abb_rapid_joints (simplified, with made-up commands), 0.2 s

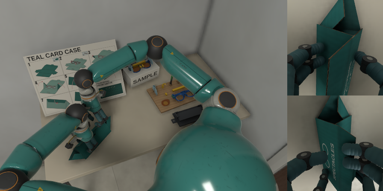R joints 134 38 -95 82 -60 77 64, 502 29 83, -13 9 -99, -99 -6 13, 19, tips 0 -19 129, 12 17 129, -12 18 130. L joints 130 61 -100 113 -82 71 82, 481 119 37, 6 2 -100, 99 10 6, 45, tips 0 39 145, 12 -24 147, -12 -23 147. Torso joints 362. Base. Camera 53 318 852, 37 -54 -76, -80 -60 3
T_ROB_R: MoveAbsJ [133.8,38.4,-95.3,82.5,-60.4,76.9,63.6], v10, fine, tool0;
T_ROB_R: g_MoveTo 19.1;
T_ROB_R: Set_thumb [0.0,-18.9,129.3];
T_ROB_R: Set_index [11.5,17.0,129.5];
T_ROB_R: Set_middle [-11.5,17.7,130.2];
T_ROB_L: MoveAbsJ [130.2,61.4,-99.7,112.7,-81.6,71.3,81.7], v10, fine, tool0;
T_ROB_L: g_MoveTo 45.1;
T_ROB_L: Set_thumb [0.0,38.6,145.5];
T_ROB_L: Set_index [11.5,-24.5,147.0];
T_ROB_L: Set_middle [-11.5,-22.8,146.6];
Set_torso [362.0];
Set_base [0.0,0.0,0.0];

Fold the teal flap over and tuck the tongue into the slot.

T_ROB_R: MoveAbsJ [133.3,38.7,-95.6,84.5,-61.0,75.6,64.8], v60, fine, tool0;
T_ROB_R: g_MoveTo 19.6;
T_ROB_R: Set_thumb [0.0,-19.1,129.1];
T_ROB_R: Set_index [11.5,17.6,130.3];
T_ROB_R: Set_middle [-11.5,17.3,130.3];
T_ROB_L: MoveAbsJ [130.1,61.3,-99.8,112.5,-81.7,71.3,81.6], v10, fine, tool0;
T_ROB_L: g_MoveTo 42.8;
T_ROB_L: Set_thumb [0.0,37.7,145.5];
T_ROB_L: Set_index [11.5,-24.1,146.9];
T_ROB_L: Set_middle [-11.5,-19.1,145.8];
Set_base [0.0,0.1,0.0];
